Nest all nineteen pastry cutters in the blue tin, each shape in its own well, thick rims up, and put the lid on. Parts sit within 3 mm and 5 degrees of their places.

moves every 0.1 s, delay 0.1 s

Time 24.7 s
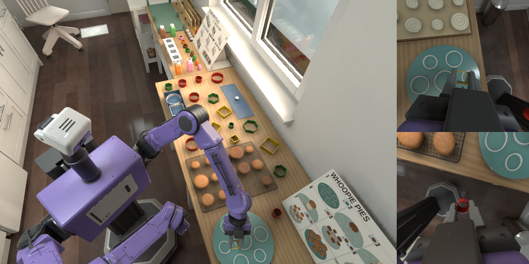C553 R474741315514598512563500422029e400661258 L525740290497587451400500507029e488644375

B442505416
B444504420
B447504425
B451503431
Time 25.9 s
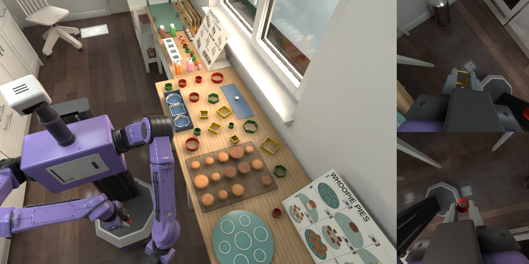C553 R421741319518598504521500402029e334661298 L456739275475587457414500551029e463644367

R501500500 B488501515
B479500530
B471500545
L500497505 B463499558
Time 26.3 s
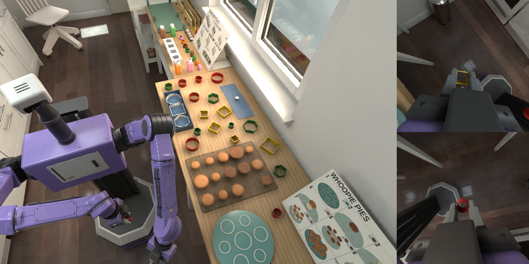C553 R423741326517598505525501403029e337661303 L459740283477587457412500547029e462644380

R501499503 B455498569
L501500502 B449497579
L500499502 B445496586
R499499502500499500500 B442495590
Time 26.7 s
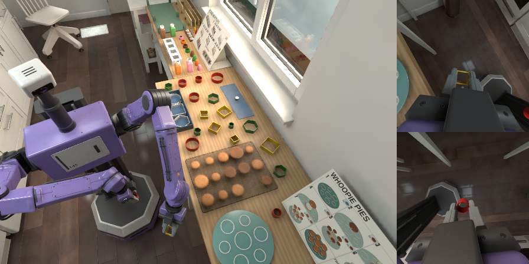C553 R426741355516598508541500409029e346661318 L470740319484587453405500531029e455644416

L499499501500499500500 B440494593
B439494591
B440494589
B441494584
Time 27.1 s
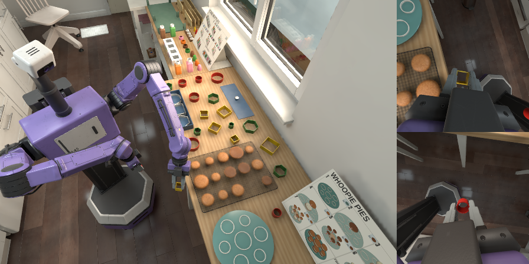C553 R424741393514598511563500422029e355661338 L475740369496587450400500507029e436644459

B445494579
B450495570
B456496560
B463497549
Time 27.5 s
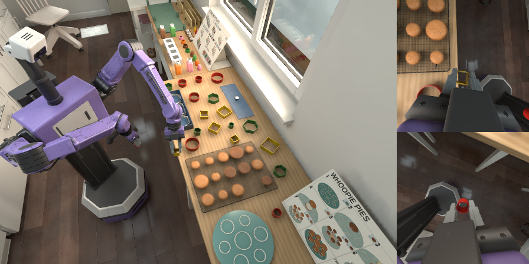C553 R413740426511598514578500437029e358661356 L468739413507587451401500485029e413644492

R500500497 L500500497 B471497538
L501500497 B480498526
L501501497 B489498513
R501501497500501500500 L501501496500501500500 B498498506
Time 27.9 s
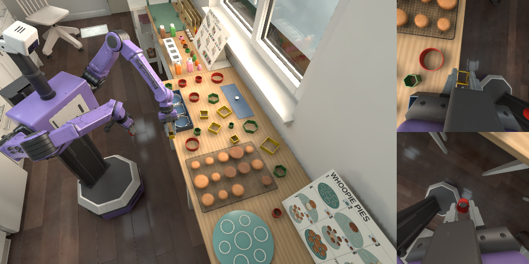C553 R405740440510598515584500446029e357661364 L461739433512587452403500475029e401644503

R502501497 B507498510
B515499522
L502501501 B523499537
B530500550
